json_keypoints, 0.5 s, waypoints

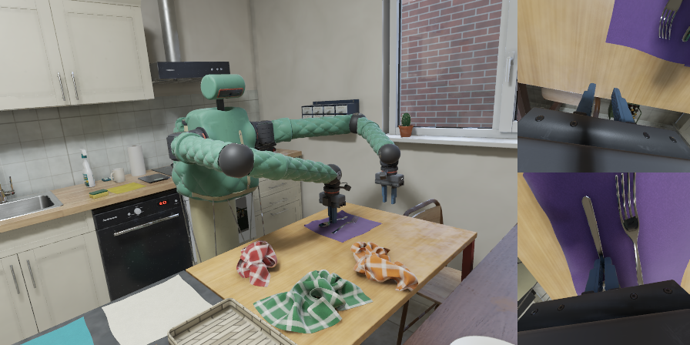R 618 172 149, 0 0 -100, 100 -3 0, 6. L 760 384 212, 0 0 -100, -100 0 0, 30. Base. Camera 1498 -898 707, -77 60 -23, 63 78 -8
{"right": {"points": [617.8, 171.6, 269.2, 605.2, 171.8, 149.2, 631.0, 171.2, 149.2]}, "left": {"points": [760.3, 384.8, 331.7, 735.5, 384.4, 211.6, 785.4, 384.5, 211.7]}, "base": [0.0, 0.0, 0.000]}

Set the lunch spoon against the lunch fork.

{"right": {"points": [623.5, 171.4, 291.6, 613.8, 171.6, 171.6, 633.8, 171.1, 171.7]}, "left": {"points": [760.2, 385.0, 331.6, 735.5, 384.6, 211.6, 785.4, 384.6, 211.7]}}
